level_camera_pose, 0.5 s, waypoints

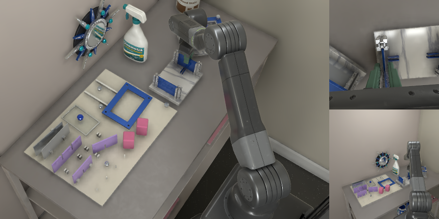R 201 1366 1157, 0 100 -1, -55 -1 -84, 15. Base. Camera 1445, 6 83 55, 100 -8 0
R550842539500600499445499416015 B500500500

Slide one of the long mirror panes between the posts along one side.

R549830538500600499444499417015
